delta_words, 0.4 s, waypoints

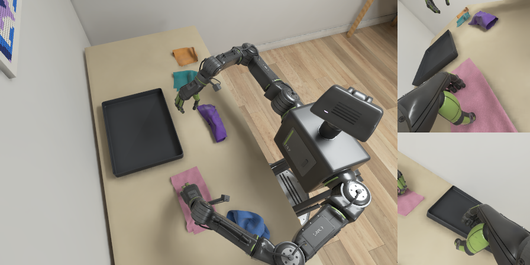R -43 876 663, -5 99 -17, -94 -10 -32, 40, tips 15 19 124, 21 74 125, 4 74 125, -13 75 122, -27 77 109. L -13 1040 302, -1 100 1, 39 2 -92, 67, tips 15 -6 125, 21 -85 125, 4 -89 125, -13 -86 122, -28 -88 109. Base. Camera 1835, 0 85 52, 100 0 0

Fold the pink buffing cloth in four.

R right 0 tipaway 0 close 1t500500500i500500500m500500500r500500500l500500499 L right 2 down 5 near 3 tipaway 1 close 35t501479498i500514499m500513499r500513500l500511500 B500500500
